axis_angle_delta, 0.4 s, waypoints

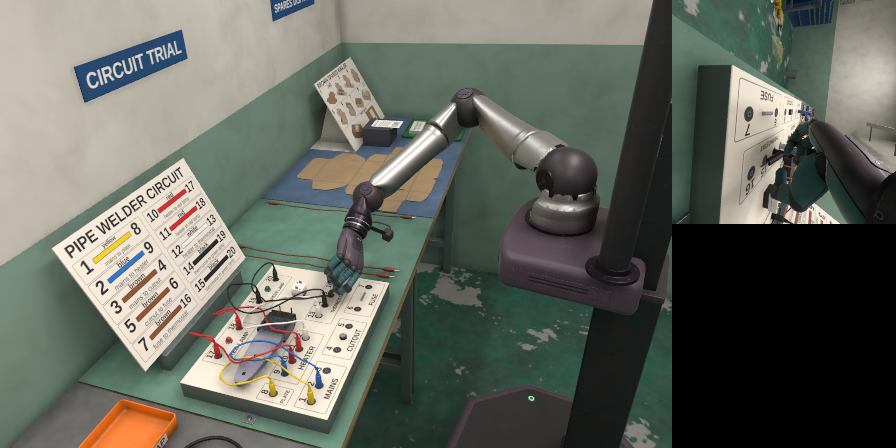R 498 250 848, 50 56 -66, -74 67 1, 12, tips 17 28 107, 18 65 108, 6 44 71, -10 41 63, -22 39 56. Base. Camera -59 1083 1591, 46 -73 -50, -86 -50 -7

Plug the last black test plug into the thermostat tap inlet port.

position: 0.0 0.0 0.2; rotation: -0.65 0.72 -0.22 16.5; gripper: 1.2; thumb: 0.0 0.0 -0.1; index: 0.0 0.1 0.0; middle: 0.0 -0.1 0.4; ring: 0.0 -0.1 0.3; little: 0.1 0.0 0.2
base: 0.0 0.0 0.0
